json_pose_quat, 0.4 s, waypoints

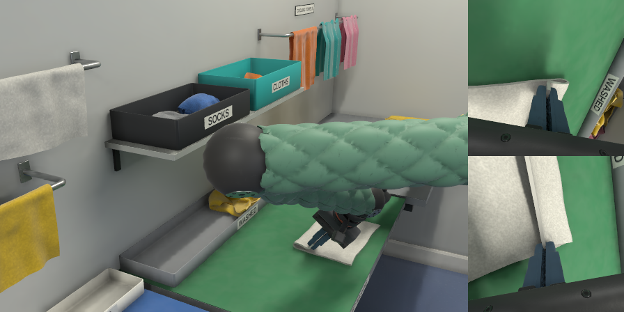R 540 -157 29, 61 10 -78, 79 -3 61, 3. L 564 72 29, 61 -9 -79, 79 -4 62, 3. Base. Camera 206 1148 684, 46 -82 -34, -88 -48 -1
{"right": {"position": [0.540, -0.157, 0.029], "rotation": [0.193, 0.667, 0.668, 0.267], "gripper": 0.003}, "left": {"position": [0.564, 0.072, 0.029], "rotation": [0.256, 0.690, 0.645, 0.203], "gripper": 0.003}, "base": [0.000, 0.000, 0.000]}

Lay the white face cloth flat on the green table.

{"right": {"position": [0.542, -0.157, 0.030], "gripper": 0.022}, "left": {"position": [0.565, 0.072, 0.030], "rotation": [0.257, 0.690, 0.644, 0.207], "gripper": 0.022}}
